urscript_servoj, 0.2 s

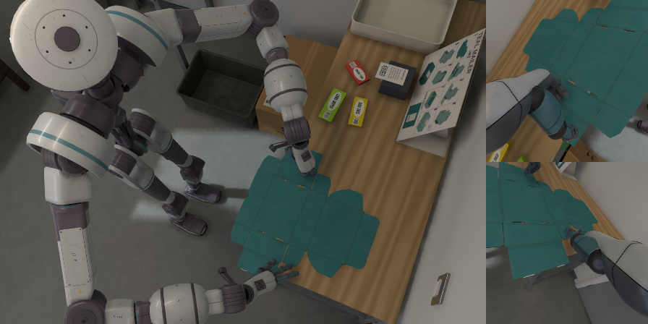R joints 42 57 -56 96 72 -47 -16, 600 -300 802, -10 -3 -99, 71 70 -9, 35, tips 72 128 92, 38 177 120, 6 189 126. L joints 57 48 -71 107 54 -74 27, 553 180 845, -36 22 -91, -80 44 42, 76, tips 21 -10 153, 30 -106 155, 6 -107 154. Torso joints 562. Base. Camera 783 -402 2535, -23 28 -93, 91 39 -11
servoj([0.7285, 1.0018, -0.9753, 1.6820, 1.2547, -0.8153, -0.2768]) # right
rq_move(180) # right
set_thumb([0.072, 0.128, 0.092]) # right
set_index([0.038, 0.177, 0.120]) # right
set_middle([0.006, 0.189, 0.126]) # right
servoj([0.9936, 0.8366, -1.2459, 1.8596, 0.9414, -1.2956, 0.4776]) # left
rq_move(91) # left
set_thumb([0.021, -0.010, 0.153]) # left
set_index([0.030, -0.106, 0.155]) # left
set_middle([0.006, -0.107, 0.154]) # left
set_torso([0.562])
set_base([0.000, 0.000, 0.0000])

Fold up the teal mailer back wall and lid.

servoj([0.7463, 0.9143, -0.9431, 1.4633, 1.5456, -0.7867, -0.7345]) # right
set_thumb([0.073, 0.128, 0.092]) # right
set_index([0.038, 0.177, 0.119]) # right
set_middle([0.006, 0.189, 0.127]) # right
servoj([1.0017, 0.8131, -1.3080, 1.9338, 0.9519, -1.2961, 0.3527]) # left
set_middle([0.006, -0.106, 0.155]) # left
set_torso([0.563])
set_base([0.000, 0.000, -0.0002])
